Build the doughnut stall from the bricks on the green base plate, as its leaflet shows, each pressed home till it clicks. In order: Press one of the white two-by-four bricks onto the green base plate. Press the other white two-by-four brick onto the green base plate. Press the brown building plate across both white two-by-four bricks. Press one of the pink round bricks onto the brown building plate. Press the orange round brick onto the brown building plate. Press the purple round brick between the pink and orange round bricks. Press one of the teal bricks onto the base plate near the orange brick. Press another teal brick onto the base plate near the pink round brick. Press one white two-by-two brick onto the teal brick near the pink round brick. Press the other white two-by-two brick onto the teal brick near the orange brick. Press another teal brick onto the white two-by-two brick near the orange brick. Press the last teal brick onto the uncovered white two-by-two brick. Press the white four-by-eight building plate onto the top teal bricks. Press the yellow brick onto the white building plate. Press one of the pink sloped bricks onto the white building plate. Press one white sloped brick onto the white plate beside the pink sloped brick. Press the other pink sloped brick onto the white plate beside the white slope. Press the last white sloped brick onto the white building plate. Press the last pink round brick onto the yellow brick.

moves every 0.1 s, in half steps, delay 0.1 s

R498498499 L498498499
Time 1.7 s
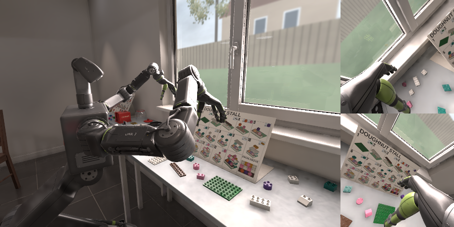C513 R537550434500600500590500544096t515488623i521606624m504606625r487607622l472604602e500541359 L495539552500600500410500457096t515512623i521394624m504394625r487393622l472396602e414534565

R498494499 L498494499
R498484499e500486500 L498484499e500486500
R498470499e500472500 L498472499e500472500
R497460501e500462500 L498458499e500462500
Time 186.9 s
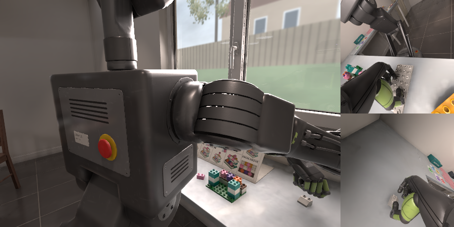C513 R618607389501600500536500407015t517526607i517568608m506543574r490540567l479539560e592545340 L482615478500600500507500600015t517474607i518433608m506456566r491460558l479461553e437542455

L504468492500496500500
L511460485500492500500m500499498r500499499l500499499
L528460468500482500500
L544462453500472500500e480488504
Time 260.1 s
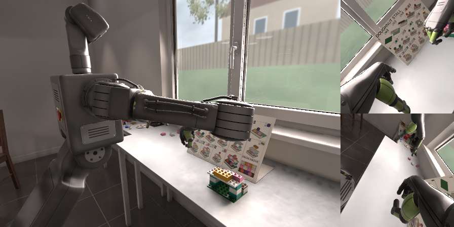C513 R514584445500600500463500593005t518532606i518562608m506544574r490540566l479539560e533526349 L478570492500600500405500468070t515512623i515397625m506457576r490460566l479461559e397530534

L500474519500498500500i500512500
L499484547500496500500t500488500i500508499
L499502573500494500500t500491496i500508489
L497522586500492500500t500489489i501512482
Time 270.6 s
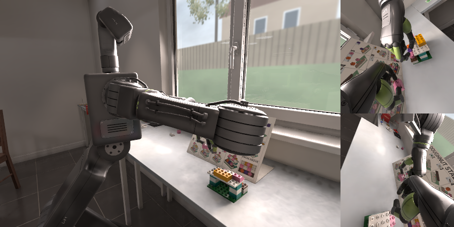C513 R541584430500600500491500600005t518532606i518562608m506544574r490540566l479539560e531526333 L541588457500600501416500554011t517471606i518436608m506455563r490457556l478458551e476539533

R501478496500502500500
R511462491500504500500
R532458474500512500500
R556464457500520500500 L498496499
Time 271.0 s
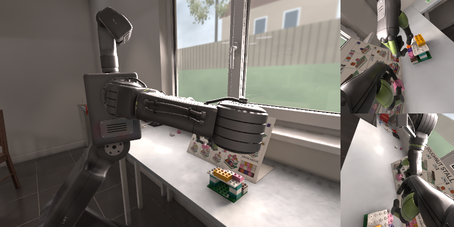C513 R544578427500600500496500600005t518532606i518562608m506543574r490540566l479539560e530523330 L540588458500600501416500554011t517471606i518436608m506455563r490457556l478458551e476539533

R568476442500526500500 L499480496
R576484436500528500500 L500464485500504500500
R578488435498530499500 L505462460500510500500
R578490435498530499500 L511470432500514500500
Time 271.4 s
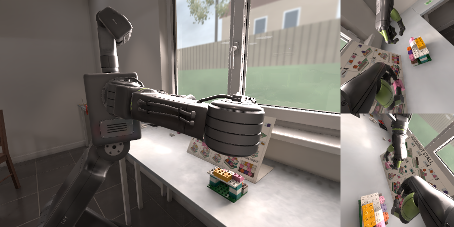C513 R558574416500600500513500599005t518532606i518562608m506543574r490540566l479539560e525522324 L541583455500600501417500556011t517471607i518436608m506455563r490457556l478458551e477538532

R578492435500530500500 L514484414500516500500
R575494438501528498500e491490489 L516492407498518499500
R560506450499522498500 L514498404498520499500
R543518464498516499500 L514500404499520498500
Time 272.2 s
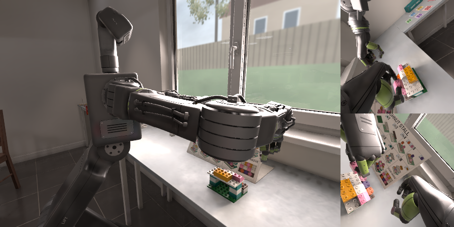C513 R580578398500600500540500592005t518532606i518562608m506543574r490540566l479539560e522521320 L548582416500600501435499576011t517471606i518436608m506455563r490457556l478458551e496536503

L500524484e502514480
L499512496
L498504501
hold
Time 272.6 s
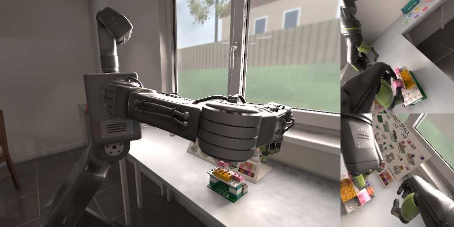C513 R580579398500600500540500592005t518532606i518562608m506543574r490540566l479539560e522521320 L549587412500600500437500577011t517471607i518436608m506455563r490457556l478458551e497539498

hold
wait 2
L501504504500504500500
L505510505500506500500
L503524503
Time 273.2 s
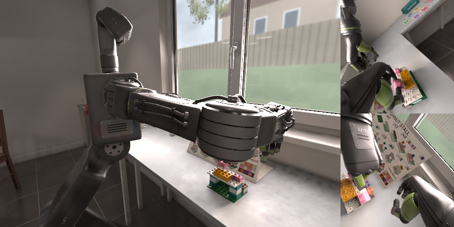C513 R580579398500600500540500592005t518532606i518562608m506543574r490540566l479539560e522521320 L549587412500600500437500578011t517471607i518436608m506455563r490457556l478458551e497539498

L500532500t499494498
L498524499
L497510497
L497504497
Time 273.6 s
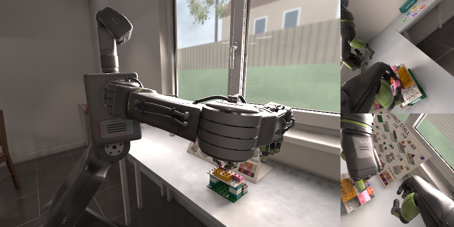C513 R580579398500600500540500592005t518532606i518562608m506543574r490540566l479539560e522521320 L550593412500600500439500579011t516471607i518436608m506455563r490457556l478458551e496543497

L496504499
L499502498
L501502498500502500500
L500502500
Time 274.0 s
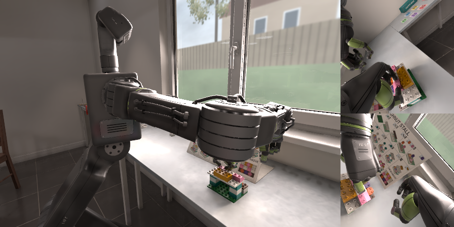C513 R580578398500600500540500592005t518532606i518562608m506543574r490540566l479539560e522521320 L550594412500600500439500579011t516471607i518436608m506455563r490457556l478458551e496543496

L498502506
L496502507
L492502506
L490502499
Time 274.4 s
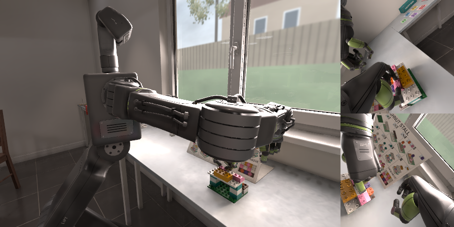C513 R580579398500600500540500592005t518532606i518562608m506543574r490540566l479539560e522521320 L550594412500600500439500579011t516471607i518436607m506455563r490457556l478458551e496543497

L493502496t501495498i501505498
Lt500498499i500502499
L499502502t500501500i500499500
Lt500504500i500497500
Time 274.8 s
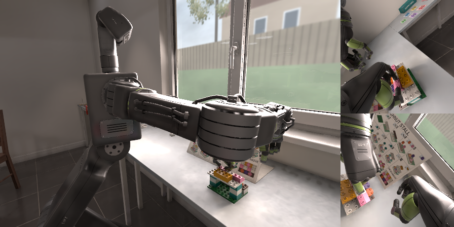C513 R580578398500600500540500592005t518532606i518562608m506543574r490540566l479539560e522521320 L549594412500600500439500579011t516471607i518436607m506455563r490457556l478458551e496543496

L499498502
L498492501500498500500
L497486503
L497488503499498498500i500499500m500501504r500500503l500501501
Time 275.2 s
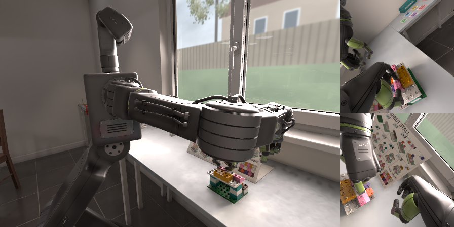C513 R580579398500600500540500592005t518532606i518562608m506543574r490540566l479539560e522521320 L550594412500600500439500579016t516475607i518433607m506455563r490457556l478458551e496543497

Lt501500500m500502507r500502506l501502505
L498496501500498500500m500502507r500501504l501501504
Lm500501507r500502505l501502504
Lr500502503l501501504
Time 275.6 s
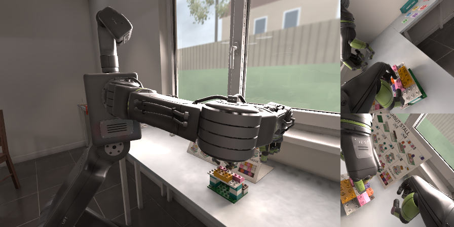C513 R580579398500600500540500592005t518532606i518562608m506543574r490540566l479539560e522521320 L550593412500600500438500578016t516475607i518432607m506457570r490458561l478460555e496543497

L498498501r500502503l500501504
Lt501495500i500505500m500499502r500501503l500500503
Lr500500502
L496498501
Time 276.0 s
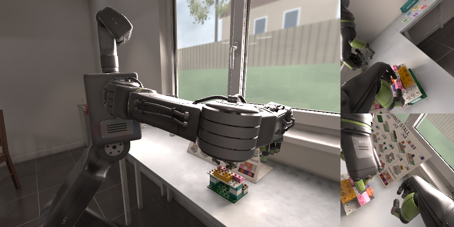C513 R580579398500600500540500592005t518532606i518562608m506543574r490540566l479539560e522521320 L550593412500600500438500578013t517473607i518434608m506457574r490460565l478461559e496543497

Lt500497500i500505500
hold
Lt500498500i500505500
Lt500498500i500505500
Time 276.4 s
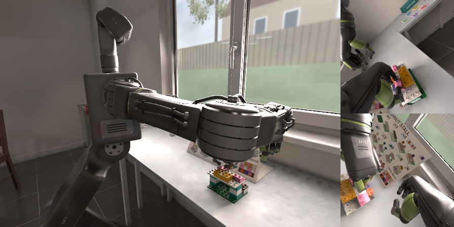C513 R580579398500600500540500592005t518532606i518562608m506543574r490540566l479539560e522521320 L549593412500600500438500578007t517469607i518439608m506456574r490460566l478461559e496543497

L498502501t500497500i500505500
L498504501t500497500i500505500
L499504496t501496500i501505500
L502504492i500505500
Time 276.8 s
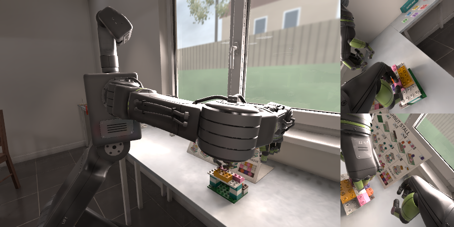C513 R580579398500600500540500592005t518532606i518562608m506543574r490540566l479539560e522521320 L550593412500600500438500578000t517466607i519445608m506456574r490460566l478461559e496543497

L501504498t500497500i500503500
L498502506t500497500
L493502509t500497500
L490502506t500496500
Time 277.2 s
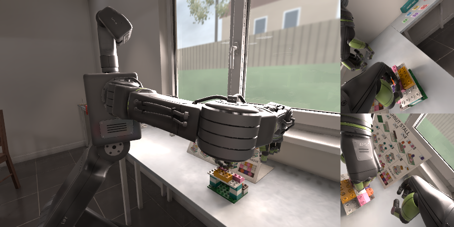C513 R580579398500600500540500592005t518532606i518562608m506543574r490540566l479539560e522521320 L550593411500600500438500578000t518462606i519449607m506456574r490460566l478461559e496543497

L490502499t500496500
L493504496t500499499
L497512497502500501500t501497498i501503499m500500498r500500499l501500499
L501522504503500503500t501495497i501506497m500500497r500500497l501500497
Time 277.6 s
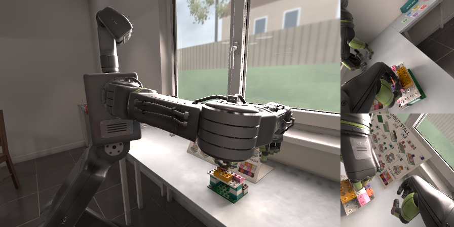C513 R580578398500600500540500592005t518532606i518562608m506543574r490540566l479539560e522521320 L549593411500600500438500578000t517460606i519448607m506456574r490460566l478461559e496543497

L500530508505500505500t501494497m500500497
L499536510m500500497r500500497
L499540512505500504500m500500497r500500497l501499497
L499542512507500504500m500500497
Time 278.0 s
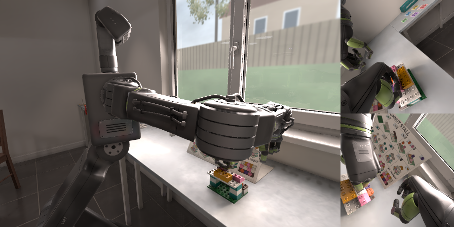C513 R580578398500600500540500592005t518532606i518562608m506543574r490540566l479539560e522521320 L550594411499600500438499578000t518461604i520450605m506456571r490460563l479461557e496543495

Lm500500497r500500497
Lm500500497r500500497l500500498
Lm500500497l500500498
Lm500500497r500499498l500500498
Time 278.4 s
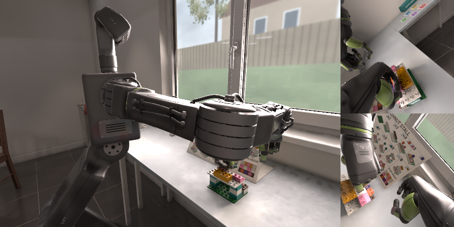C513 R579578398500600500540500592005t518532606i518562608m506543574r490540566l479539560e522522321 L550594411499600501438499579000t518461603i520450604m507456567r490460559l479460554e497543494

L499536512m500500497l500499498e498506499
L497518510502498501500r499499499e498500506
L496496507499498498500
L496490505t500497500i500500501m500500501r500500501l500500501
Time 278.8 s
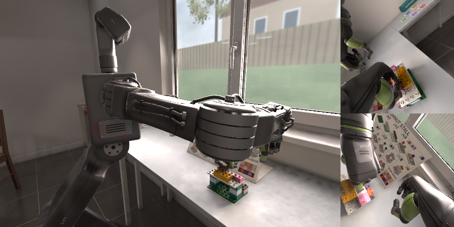C513 R580578398500600500540500592005t518532606i518562608m506543574r490540566l479539560e522522320 L549594411499600500438499578000t518461605i520450605m507456564r490459557l479459551e497542496

L497488503t500502500i499494501m500500504r500502503l501501505
Lt500512501i498484501m500501509r500500505l500501505
Li498484501r500500505
L496496499t500511503m500500504r500500504
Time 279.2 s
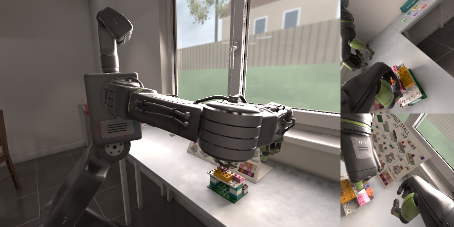C513 R580578398500600500540500592005t518532606i518562608m506543574r490540566l479539560e522521320 L550592412500600500438500578003t518466606i518440607m507457570r490460561l479460556e497542497

Lt500505500m500500503r500500502l500500502
Lr500500502
Lr500500502
L498498501r500500502l500500502
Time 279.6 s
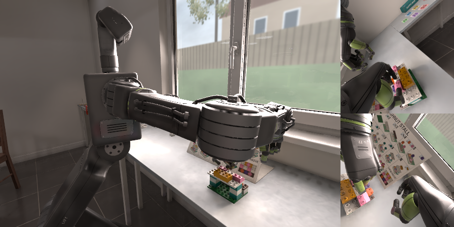C513 R580579398500600500540500592005t518532606i518562608m506543574r490540566l479539560e522521320 L550592411500600500438500578014t518474606i517432608m507457574r490460565l478460558e497542496

hold
hold
Ll501501501
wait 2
L496496505
L498496508498502499500
hold
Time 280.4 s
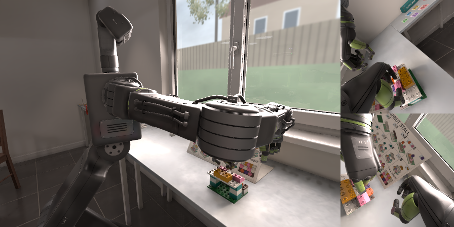C513 R580579398500600500540500592005t518532606i518562608m506543574r490540566l479539560e522521320 L550592412500600500438500578014t518474606i517432608m507457574r490460566l479461560e497542497

L497500503
L498504501
L498508501
L498506501
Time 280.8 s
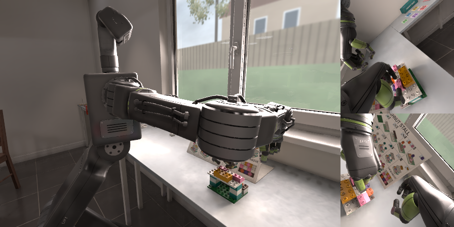C513 R580579398500600500540500592005t518532606i518562608m506543574r490540566l479539560e522521320 L550593412500600500438500579014t518474606i517432608m507457574r490460566l479461560e496542497

L498504501t500495500i501505500
L498502501
Li500505500
Lt500502500i500501500
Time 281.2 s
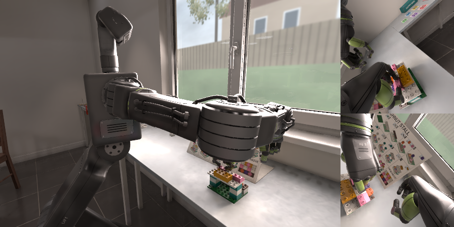C513 R580579398500600500540500592005t518532606i518562608m506543574r490540566l479539560e522521320 L550594412500600500438500579010t518471606i518435608m507457574r490460566l479461560e496543497

Lt500499499i500503498m500500499r500500499l500500499
Lt500496498i501505497m500500497r500500497l500500497
Lt500497498i501504498
Lt500496499i501504499m500500497r500500497l501500497
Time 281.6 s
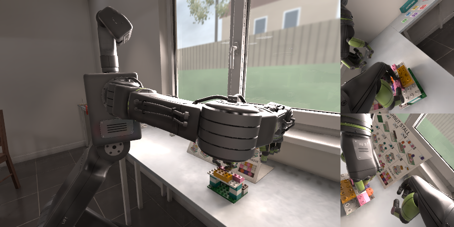C513 R580579398500600500540500592005t518532606i518562608m506543574r490540566l479539560e522521320 L550594412500600500438500579010t517472606i518436607m507457572r490460564l479461558e496543497

Li501505498m500500497r500500497l501499497
Lt500495498i500506498m500500497r500500497
L498498501t501494498i501507498m500500497r500500497l500500498
Lm500500497r500500497l500500498
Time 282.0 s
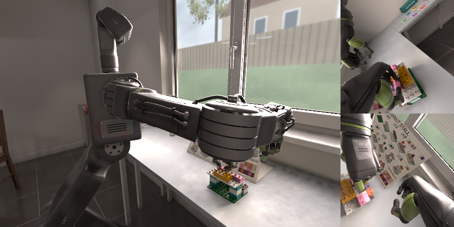C513 R580579398500600500540500592005t518532606i518562608m506543574r490540566l479539560e522521320 L550594412500600500438500579010t517471607i518436607m507457569r490460561l479460555e496543497

L498496501
L498492501t500494497i501507497m500500497r500499498l500499498
L498486501
L498480501
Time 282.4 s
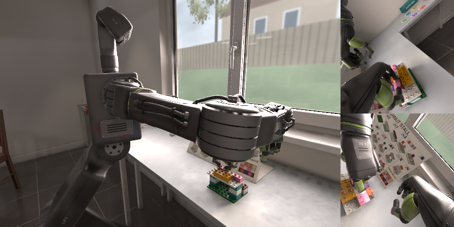C513 R580579398500600500540500592005t518532606i518562608m506543574r490540566l479539560e522521320 L550594412500600500438500579010t518471607i518436608m507457566r490460558l479460553e496543497

L498470501m500499498r499499499l500499499
L498466501
L496476499
L497488497m500499499r500499499l500499499
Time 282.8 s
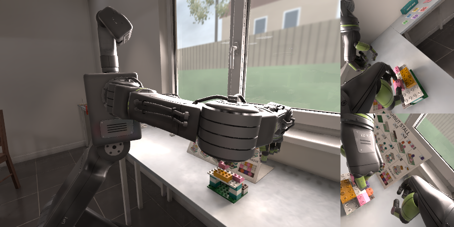C513 R580579398500600500540500592005t518532606i518562608m506543574r490540566l479539560e522521320 L550588412500600500438500579011t517471607i518436608m507456563r490459557l478459552e497540498

hold
hold
Lr500498499
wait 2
L499504502500498500500
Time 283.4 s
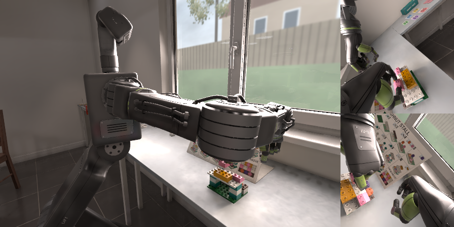C513 R580579398500600500540500592005t518532606i518562608m506543574r490540566l479539560e522521320 L550587412500600500438500579011t517471607i518436608m507455562r490457556l478458551e497540498

L499510502500496500500
L498522499501496498500
L498532499
L496526499
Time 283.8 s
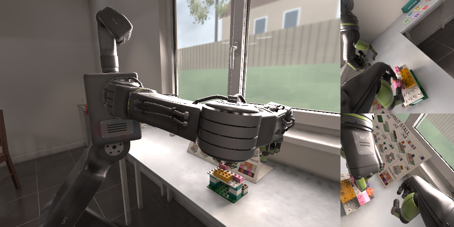C513 R580579398500600500540500592005t518532606i518562608m506543574r490540566l479539560e522521320 L550591412500600500437500577011t517471607i518436608m507455562r490457556l478458551e497541497

L497510495
L497502497
L498504499
L498502499
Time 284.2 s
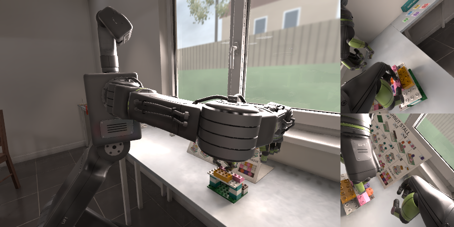C513 R580579398500600500540500592005t518532606i518562608m506543574r490540566l479539560e522521320 L550594411501600500436501577011t517471607i518436608m507455562r490457556l478458551e496543496

L501502498
L502502501
L498502506
L494502507
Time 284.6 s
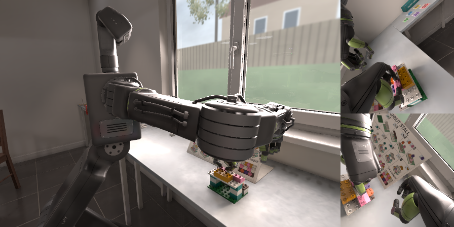C513 R580578398500600500540500592005t518532606i518562608m506543574r490540566l479539560e522521320 L550594411501600500436501577011t518471607i518436608m507455562r490457556l478458551e496543495

L490502506
L491502502
L492502498t500495498i501505498
L497502497t500498499i500502499
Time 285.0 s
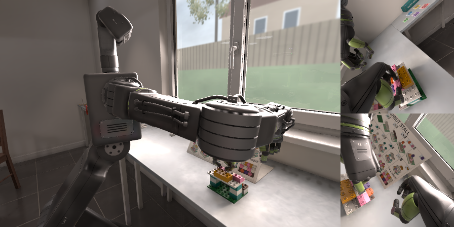C513 R580579398500600500540500592005t518532606i518562608m506543574r490540566l479539560e522521320 L550594411501600500436501577011t517471607i518436608m507455562r490457556l478458551e496544496

L500502500t500501500i500499500
Lt500504500i500497500
L499498504
L497492503t500502500e504490501
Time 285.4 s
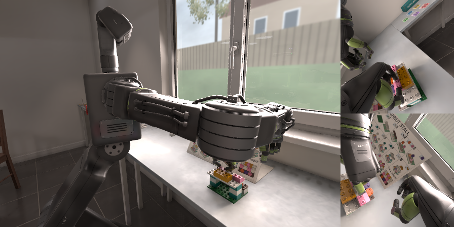C513 R580579398500600500540500592005t518532606i518562608m506543574r490540566l479539560e522521320 L550594411501600500436500577015t517474607i518434607m507455562r490457556l478458551e496544496

L497486503500502500500
L498486501500504500500i500499500m500501504r500501502l500501501
L498492501m500502507r500502506l501502505
Lm500501508r500502504l500502504
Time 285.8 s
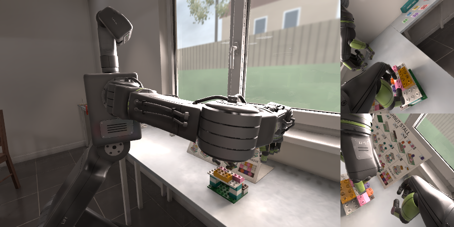C513 R580579398500600500540500592005t518532606i518562608m506543574r490540566l479539560e522521320 L550593411500600500438500578015t518474607i518433608m507456564r490457557l478459551e497542497

Lm500500506r500503504l501502504
Lm500500505r500502504l500501504
hold
L496498501t500495500i500505500r500499504l500500503
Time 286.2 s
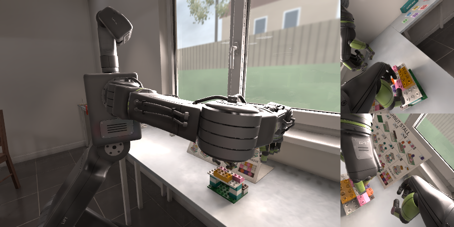C513 R580579398500600500540500592005t518532606i518562608m506543574r490540566l479539560e522521320 L550593411500600500438500578015t518474607i518432608m507457573r490461563l478461557e497542497

L496498501500502500500r500499503l501500502
Li500505500
Lt500498500i501505500
Lt500498500i501505500
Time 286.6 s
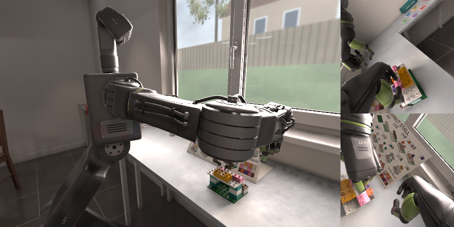C513 R580579398500600500540500592005t518532606i518562608m506543574r490540566l479539560e522521320 L550593411500600500439500579007t518470607i518438608m507457574r490460566l479461560e497542497

Lt500498500i501505500
L496500499t500497500i500505500
L496502501t500497500i500505500
L498506501t500496500i500505500
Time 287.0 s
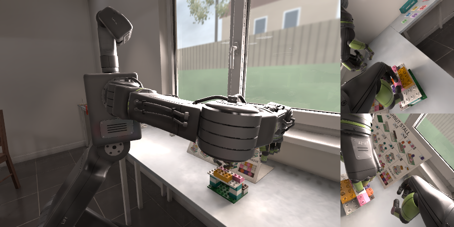C513 R580579398500600500540500592005t518532606i518562608m506543574r490540566l479539560e522521320 L549593411500600500439500579001t517467607i519444608m507457574r490460566l479461560e497542496

L499514504502500501500i501505500
L497520503503500503500t500497500
L496528507505500504500t500497500
L497532512505500504500t500497500
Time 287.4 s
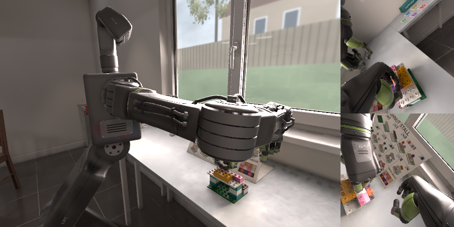C513 R580578398500600500540500592005t518532606i518562608m506543574r490540566l479539560e522521320 L550595411499600501439499579000t517463606i520450606m507457574r490460566l479461560e497543496

L499534512
L499534512505500504500
L499534512t500498502
hold
